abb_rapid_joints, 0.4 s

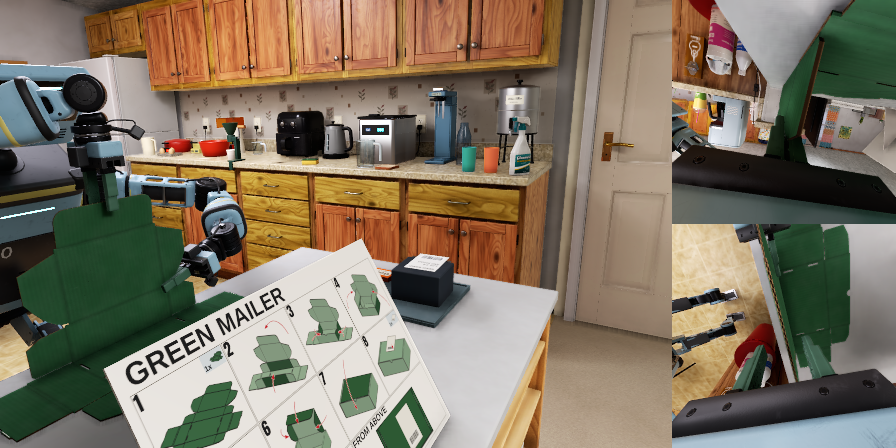R joints 151 -1 -90 52 -68 107 145, 559 8 293, 0 0 -100, 100 2 0, 50. L joints 112 51 -94 91 -17 46 -94, 560 120 79, 3 -96 -27, 100 2 3, 2. Torso joints 314. Base. Camera 1443 -475 469, -55 80 -25, 83 56 -3
T_ROB_R: MoveAbsJ [150.9,-0.9,-89.6,51.6,-67.8,106.9,144.9], vmax, fine, tool0;
T_ROB_R: g_MoveTo 49.6;
T_ROB_L: MoveAbsJ [112.5,51.3,-93.9,91.0,-17.2,46.0,-93.7], vmax, fine, tool0;
T_ROB_L: g_MoveTo 2.4;
Set_torso [314.3];
Set_base [0.0,0.0,0.0];

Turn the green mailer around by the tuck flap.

T_ROB_R: MoveAbsJ [148.5,2.2,-92.5,60.3,-67.2,101.3,148.2], vmax, fine, tool0;
T_ROB_L: MoveAbsJ [112.3,51.3,-93.8,91.0,-17.0,46.1,-93.8], vmax, fine, tool0;
T_ROB_L: g_MoveTo 0.0;
Set_base [0.0,-0.1,0.0];
